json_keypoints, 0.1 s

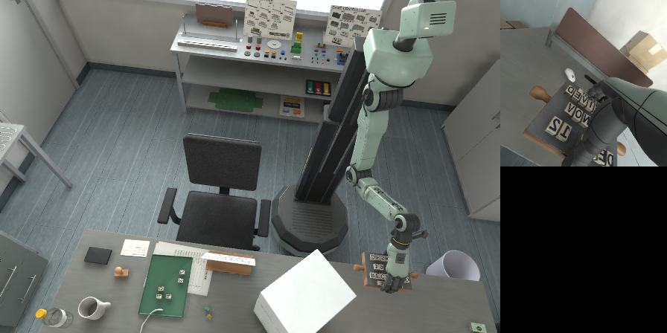R 600 157 234, -2 -1 -100, 100 -1 -2, 115, tips 19 -21 143, 28 130 146, 5 130 148, -16 130 143. Base. Camera 990 -448 1500, -55 -2 -84, -11 99 5
{"arm": {"points": [602.9, 158.7, 353.8, 532.9, 157.7, 235.2, 668.0, 156.4, 232.5], "thumb": [19.0, -21.4, 143.3], "index": [27.5, 130.0, 145.9], "middle": [5.3, 130.0, 147.9], "ring": [-15.7, 130.2, 143.1]}, "base": [0.0, 0.0, 0.000]}

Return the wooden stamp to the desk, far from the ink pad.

{"arm": {"points": [620.9, 195.9, 331.5, 550.9, 195.4, 212.9, 686.0, 192.9, 210.2], "thumb": [15.9, -0.4, 147.3], "index": [26.9, 109.0, 150.9], "middle": [4.6, 119.2, 149.0], "ring": [-15.4, 126.1, 144.2]}}
